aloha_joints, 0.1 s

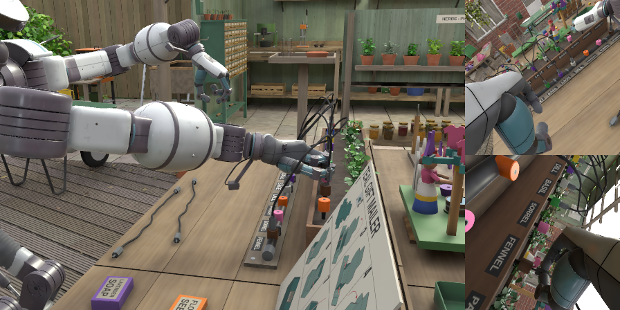R joints 127 24 -106 85 1 -46 19, 1032 4 158, 90 -39 -20, 40 92 -1, 0, tips 25 45 132, 27 71 136, 9 56 79. L joints 132 88 -80 121 83 -70 26, 629 441 233, -1 0 -100, -99 16 1, 9, tips 24 -37 133, 26 -80 135, 8 -54 93. Torso joints 289. Base. Camera 1051 -1026 499, -23 93 -28, 97 23 -1
[2.299, 1.543, -1.396, 2.115, 1.455, -1.226, 0.445, 0.08, 0.024, -0.037, 0.133, 0.026, -0.080, 0.135, 0.008, -0.054, 0.093, 2.223, 0.411, -1.852, 1.477, 0.023, -0.795, 0.331, 0.00, 0.025, 0.045, 0.132, 0.027, 0.071, 0.136, 0.009, 0.056, 0.079, 0.289, 0.000, 0.000, 0.000]

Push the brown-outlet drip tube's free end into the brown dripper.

[2.299, 1.543, -1.396, 2.114, 1.455, -1.226, 0.445, 0.08, 0.024, -0.037, 0.133, 0.026, -0.080, 0.135, 0.008, -0.055, 0.093, 2.220, 0.413, -1.851, 1.484, 0.019, -0.800, 0.332, 0.00, 0.028, 0.070, 0.118, 0.033, 0.044, 0.115, 0.009, 0.056, 0.079, 0.289, 0.000, 0.000, 0.000]
